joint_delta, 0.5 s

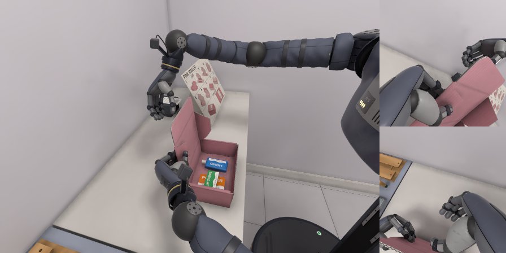R joints 82 17 -67 63 82 -78 56, 645 -4 249, -39 48 -78, 90 3 -43, 48, tips 15 15 124, 21 78 125, 4 78 125, -12 78 122, -28 81 109. L joints 25 34 -32 91 108 -32 18, 578 71 160, -6 -99 -14, -100 6 0, 2, tips 16 -27 123, 22 -45 124, 4 -44 124, -12 -47 121, -27 -49 109. Torso joints 683. Base. Camera 413 461 543, 25 -79 -56, -96 -28 -4

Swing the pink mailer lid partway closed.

R529433484421498458483499t500500500i500501500m500500500r500500500l500500500 L499499502498502498495498t497475491i497515492m502509494r500500500l500500500 B500500500
